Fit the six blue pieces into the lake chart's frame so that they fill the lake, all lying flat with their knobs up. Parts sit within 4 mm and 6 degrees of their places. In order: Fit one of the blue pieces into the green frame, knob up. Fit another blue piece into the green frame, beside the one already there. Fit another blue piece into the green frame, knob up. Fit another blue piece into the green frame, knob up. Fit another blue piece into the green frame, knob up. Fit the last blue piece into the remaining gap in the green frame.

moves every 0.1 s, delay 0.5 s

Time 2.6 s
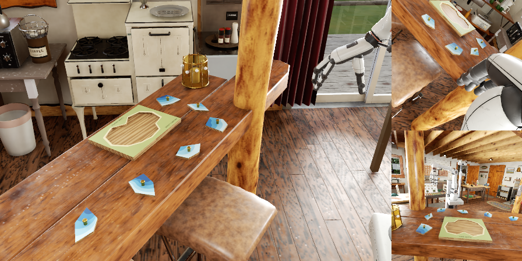C533 R637664580500600500403501524136t521485675i530648677m506649678r482650673l460647646e687620478

hold
R500500499
Ri501500500m501500500r500485502l500497502
Ri503500500m502500500r501441491l502469509
R500499500m503500500r502416458l509424494
Ri503501500r503428424l511413455
Rr501466433l506444432
Rr501494464l502484451
Rl501501480
Rr501500498l501502494
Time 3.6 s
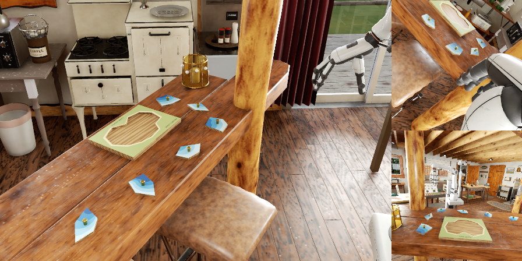C533 R637664580500600500403501524136t521485675i532648677m507649678r483609671l461628653e687620478

R500497499r501500498
R500490499l500501496e500491500
R500482499e500482500
R500476500e500478500
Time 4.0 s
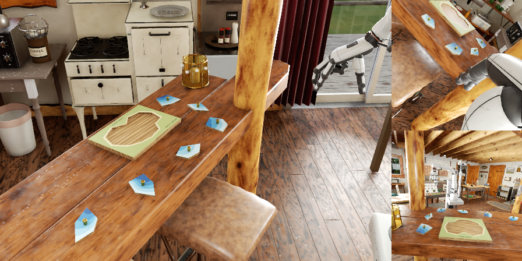C533 R637664580500600500403501524136t521484675i534648677m509649678r485557595l469554590e687620478

R500476500e500479501
R500478499e500480500
R500484499e500480499
R500492499e500486499
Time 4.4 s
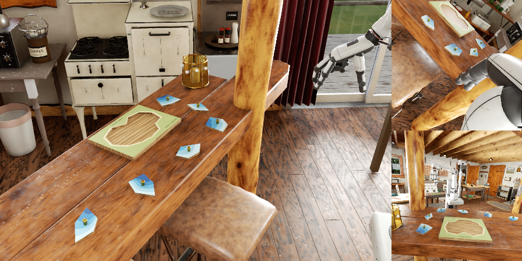C533 R637660580500600500403501524136t521484675i534648677m509649678r486557593l470556585e687616478

hold
hold
hold
hold
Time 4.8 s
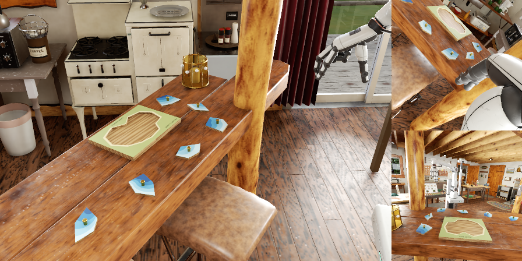C533 R637651580501600500403501524136t521484675i534648677m509649678r486557593l470556585e687609478

hold
B506500500
B516500500
B528501500
B539501500
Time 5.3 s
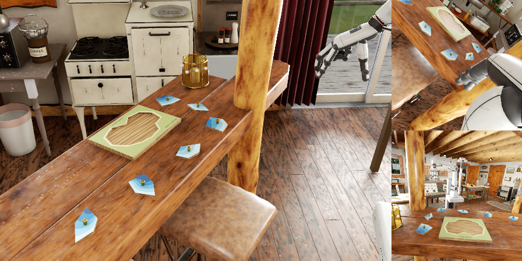C533 R637651580500600500403501524136t521484675i534648677m509649678r486557593l470556585e687606478

B548502500
B556502501
B560502501
B564502501
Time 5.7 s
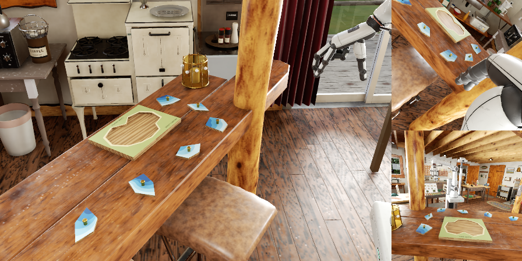C533 R631650581500600500403500524136t521484675i534648677m509649678r486557593l470556585e681606479

B566502500
B565502500
B562502500
B557501501
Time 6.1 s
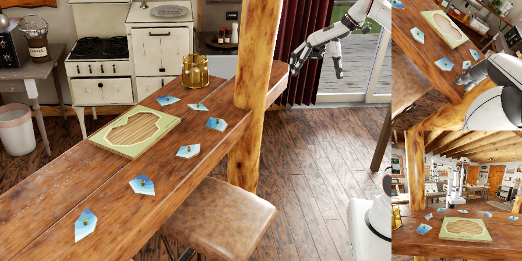C533 R611651585500600500403500523136t521484675i534648677m509649678r486557593l470556585e664606482

B550501501
B543501500
B534501500
B524501500
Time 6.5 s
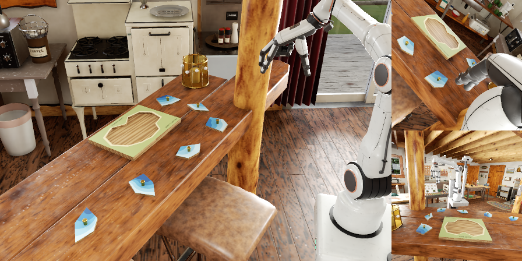C533 R580651592501600500403501523136t521484675i534648677m509649678r486557593l470556585e630606489

B512501500
hold
hold
hold
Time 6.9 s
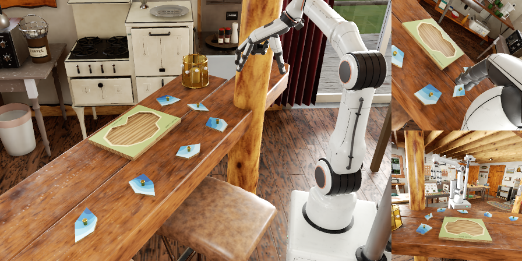C533 R562651595501600499403501523136t521484675i534648677m509649678r486557593l470556585e615606493

hold
Ri500499500
R496501499500501500500t500506502i500494501m500494500
R492503499500502500500t500511501i500489500m500488500
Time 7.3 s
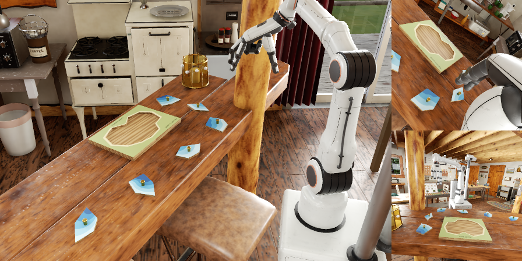C533 R558650596501600500403501523136t521484675i534648677m509649678r486557593l470556585e608606494

R485507500500503500500t500511501i500493499m500488500
R478511501500505501500t500511500i500496498m500488500
R472515502501506501500t500511500i500494499m500488500
R469518503501507501500t500512500i500489500m500488500
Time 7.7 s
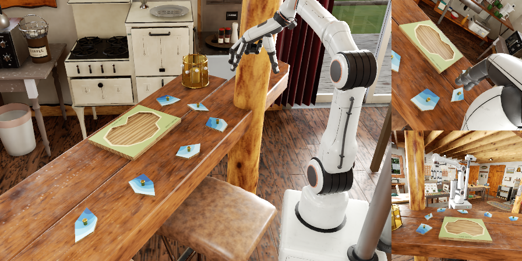C533 R558651596501600500403501523136t521484675i534645678m509649678r486557593l470556585e608606494

R468519505501508501500t500512500i500488500m500488500
R469519507501508501500t500511500i500488500m500488500
R471519509501508501500t500511500i500489500m500488500
R471520510501509502500t500510500i500488500m500488500
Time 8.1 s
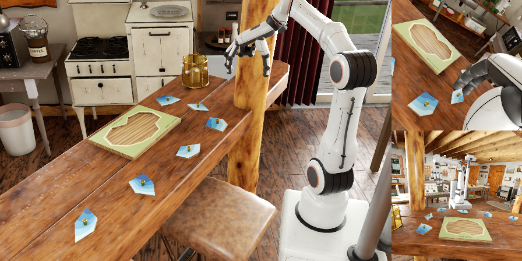C533 R550655596500600499404501529115t522498677i534635678m509634678r486557593l470556585e608606494

R472520512502509502500t500510500i500488500m500488500
R474520514502508502500t500509500i500488500m500488500
R474521516501508502500t500509500i500488500m500488500
R476521518501508501500t500509500i500488500m500488500
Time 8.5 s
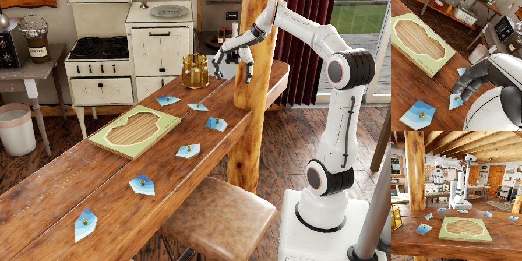C533 R535664600501600499409501541081t522515677i533618678m509616678r486557593l470556585e606606496

R477522519502508501500t500510500i500488500m500488500
R478522520502508501500t500510500i500488500m500495500
R481522521502508501500t500511500i500494500m500495500
R482522523502508502500t500507500i500499500m500499500
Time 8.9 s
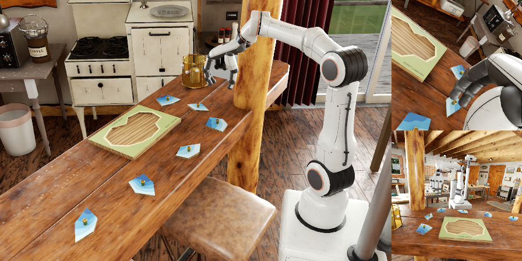C533 R525672605499600500414500551058t522525677i533605678m509603678r486557593l470556585e604606500

R484523524502507502500t500506499i500496499m500493499r500500499l501500499
R486523524501507501500t500501500i500498500m500498500r500500501l501500500
R487524525501507501500t500503499m500499499
R488525524502507501500t500512497i499495498m500496498r500501498l500500498
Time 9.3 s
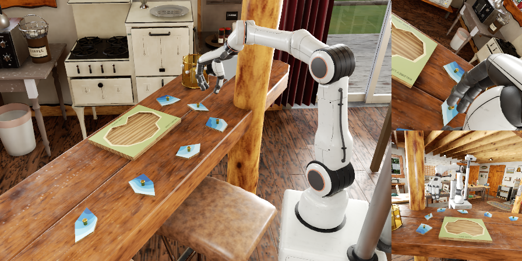C533 R514683615499600500422499562030t522538677i534589678m509591678r486557593l470556585e597609510

R491524520502506501500t500502500i500501500m500501500r500501500l499500500
R494522516501504501500t500502500i500499500m500499500l500500499
R497516510501502501500t500504499i500497500m500497500r500500497l501501498
R500510504t500498501i500501500m500501501r500500501l501500501
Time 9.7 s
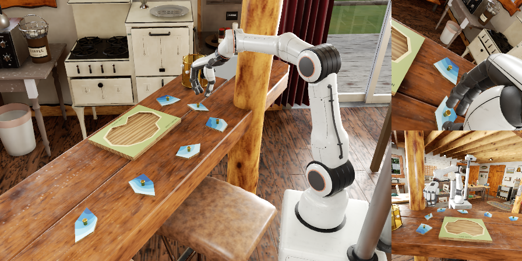C533 R508692624498600501428498569022t522543677i534587678m509586678r486557593l470556584e592611517

R501504500501501500500
hold
R501499499501500500500
hold
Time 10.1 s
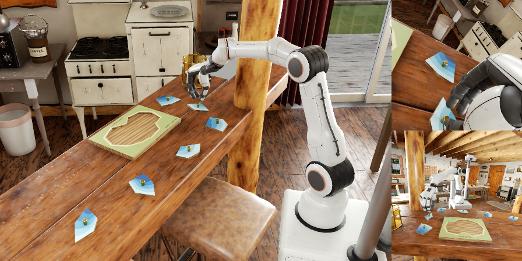C533 R504702633498600501433497574017t522548676i533586678m509586677r486558593l469556584e587615525

hold
hold
hold
R501498498
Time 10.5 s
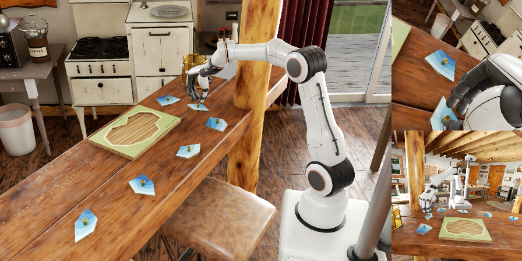C533 R504704633498600502433497574019t522546677i533587678m509587678r486558594l470556585e586616526

R502497498
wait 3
R500507499
R500514499
R500516499
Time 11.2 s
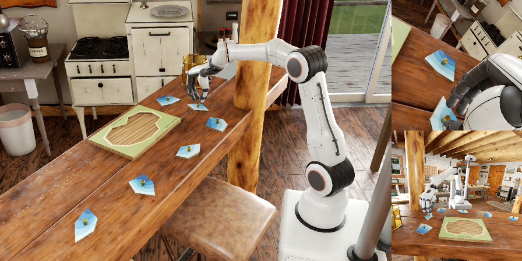C533 R504704633498600503433497574019t522546677i533587678m509587678r486558594l470556585e586616526

R500513499501500500500t500503500i500498500m500497500
R501509499t500505500i500496500m500495500
R501505499t500505500m500495500
Rt500505500i500496500m500495500
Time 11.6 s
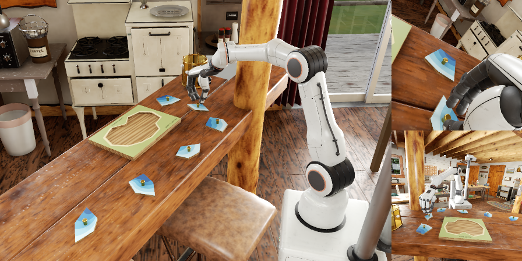C533 R504706633498600502433497574019t522546677i533587678m509587678r486558594l470556585e586616526

Rt500505500i500496500m500495500
Rt499505500i500496501m500500499
Rt499501499i500496500
Rt499500499i500495500
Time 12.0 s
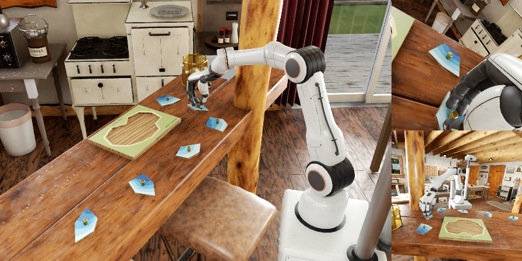C533 R504711633498600503433496574012t522550677i533584678m509583678r486558594l470556585e585617527

Rt500504499i500498499m500497500
Rt501510498i499497499m500495499r500500497l500500498
Rt501514496i499496498m500493498r500500496l501500496
R500500499t501514496i499495498m500493497r500500496
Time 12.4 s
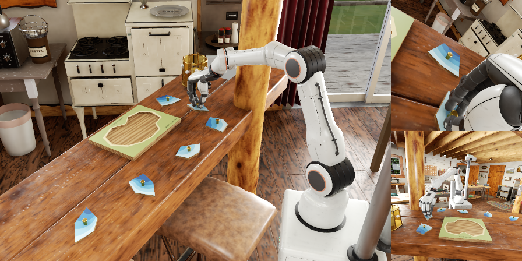C533 R504711633498600503433496574007t522553677i534580679m509582678r486558594l470556585e585617527

R499493498r499500496l501501496
R497484496r499500496l501501496
R488472488r500500496
R478467478r500501496l500501497
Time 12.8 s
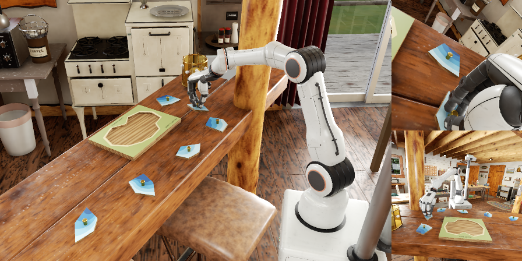C533 R504711633498600503433496574004t522554677i534578678m509581678r486558592l470556583e585617527

R465467467r500501496l500501497
R457474460
R452480456r500501496l500501497
R452486455
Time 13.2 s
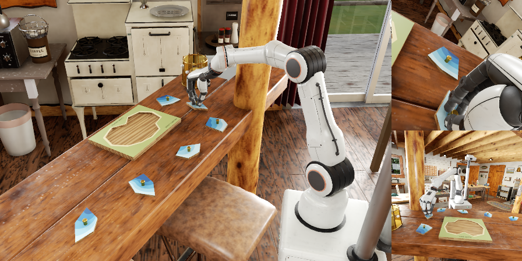C533 R503707632498600503433496574003t522555677i534578678m509581678r486557587l470557579e585616526

R451491455
R451494454r499502498l500501499
R450497454500500500500
R451499455
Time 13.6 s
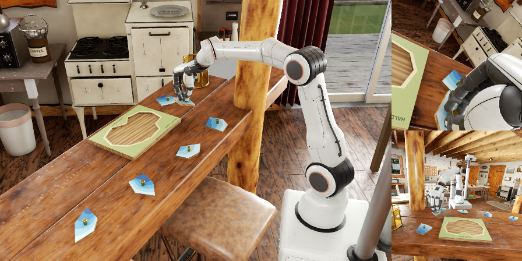C533 R487695618498600504433496574003t522555677i534578678m509581678r486558583l470558575e583614520

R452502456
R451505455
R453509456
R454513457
